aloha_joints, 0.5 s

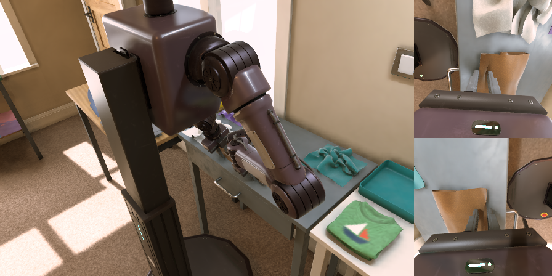R joints 1 42 -74 117 23 -71 -34, 275 -95 820, 34 -1 -94, -94 1 -34, 20. L joints 5 42 -78 116 21 -72 -29, 276 84 821, 34 0 -94, 94 0 34, 20. Torso joints 847. Base. Camera -316 -679 1613, 45 67 -59, 78 -62 -10
[0.095, 0.733, -1.353, 2.031, 0.358, -1.250, -0.503, 0.19, 0.021, 0.740, -1.284, 2.041, 0.404, -1.234, -0.589, 0.18, 0.847, 0.000, 0.000, 0.000]

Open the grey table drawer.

[-0.301, 0.507, -0.770, 2.033, -0.071, -1.365, -0.617, 0.19, -0.338, 0.517, -0.743, 2.049, -0.021, -1.350, -0.666, 0.18, 0.847, 0.000, 0.000, 0.000]
